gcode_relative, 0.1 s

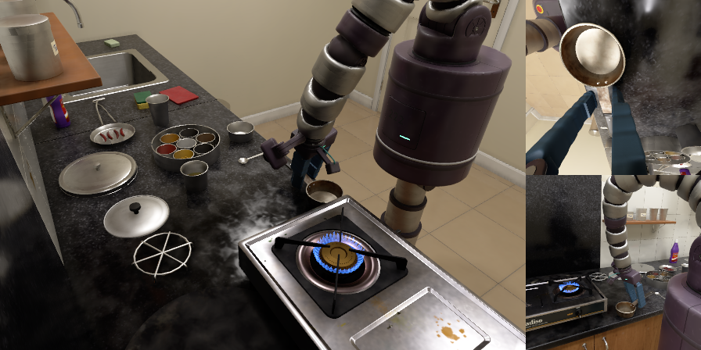R 445 -54 879, -11 -32 -94, 98 13 -16, 37. Camera 955 582 1485, -43 -69 -59, -85 53 0

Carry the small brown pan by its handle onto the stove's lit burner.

G91 G1 X-1.9 Y-0.9 Z-2.0 A0.0 B0.0 C0.0 S34.2
